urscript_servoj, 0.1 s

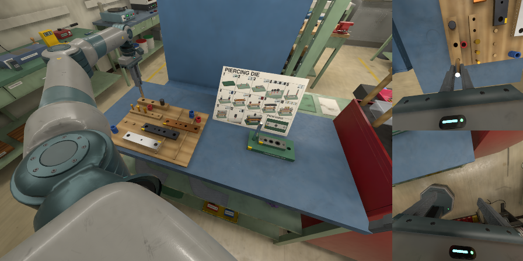R joints 67 54 -49 133 -85 115 -104, 439 -282 233, 0 0 -100, 0 -100 0, 128. L joints 87 78 -88 51 -90 89 -95, 475 839 163, 0 0 -100, -92 -38 0, 18. Torso joints 741. Base. Head 42 48. Camera 113 55 643, 49 44 -75, 67 -74 0
servoj([1.1679, 0.9382, -0.8589, 2.3281, -1.4837, 2.0056, -1.8169]) # right
rq_move(0) # right
servoj([1.5196, 1.3680, -1.5350, 0.8884, -1.5697, 1.5511, -1.6558]) # left
rq_move(220) # left
set_torso([0.741])
set_base([0.000, 0.000, 0.0000])
set_head([0.7344, 0.8444])

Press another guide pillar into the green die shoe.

servoj([1.1660, 0.9371, -0.8560, 2.3271, -1.4840, 2.0075, -1.8178]) # right
servoj([1.6238, 1.3552, -1.5604, 0.9819, -1.5955, 1.6283, -1.5501]) # left
rq_move(255) # left
